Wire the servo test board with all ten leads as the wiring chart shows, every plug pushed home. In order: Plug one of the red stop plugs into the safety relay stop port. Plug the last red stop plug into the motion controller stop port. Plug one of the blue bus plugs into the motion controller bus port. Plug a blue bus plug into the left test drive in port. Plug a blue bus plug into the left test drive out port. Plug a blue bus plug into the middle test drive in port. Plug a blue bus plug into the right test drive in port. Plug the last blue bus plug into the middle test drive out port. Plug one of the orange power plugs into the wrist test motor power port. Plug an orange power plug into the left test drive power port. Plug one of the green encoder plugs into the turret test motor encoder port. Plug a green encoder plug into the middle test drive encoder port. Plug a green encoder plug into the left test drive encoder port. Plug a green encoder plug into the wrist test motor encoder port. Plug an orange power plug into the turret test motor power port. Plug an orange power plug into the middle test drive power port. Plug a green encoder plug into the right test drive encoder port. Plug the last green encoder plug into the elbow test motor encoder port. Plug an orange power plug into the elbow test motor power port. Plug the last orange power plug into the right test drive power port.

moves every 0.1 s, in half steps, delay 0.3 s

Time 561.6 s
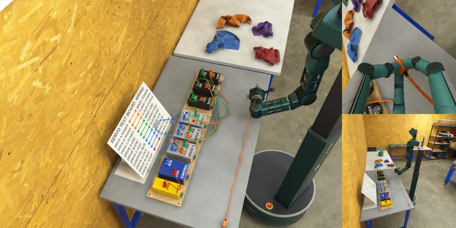C551 R610865580517563576485578439009t500494647i514508650m486508650e659821531

R505388516522512503500t500512492i464484470m536484470
R505388516522512505500t500512493i464484470m536484470
R505386516522512505500i464484470m536484470
R505386518524510505500i463484470m536484470
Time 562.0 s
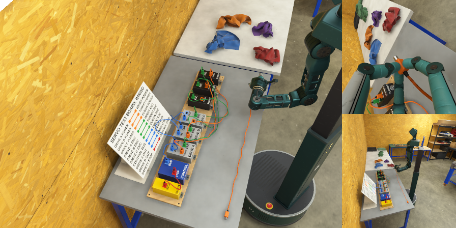C551 R611842583522553582479585451009t500494647i514508650m486508650e660821531

R503388518524510505500t500511493i463484470m536484470
R502394515520510504500i463484469m537484469
R497408510515506507500i463484469m537484469
R484438499503498511500t500511494i463484469m537484469
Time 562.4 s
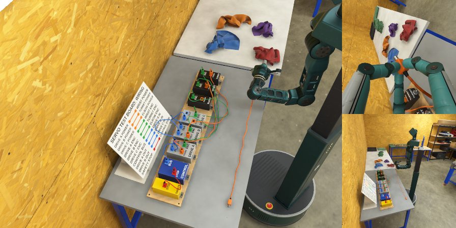C551 R612818587527541587472590466009t500494647i514508650m486508650e657821530

R470470489488492513500i463484469m537484469
R455508476472484517500t500510494i463484469m537485469
R445536469460476521500i463484468m537485469
R438550464454472521500i462484468m537485469
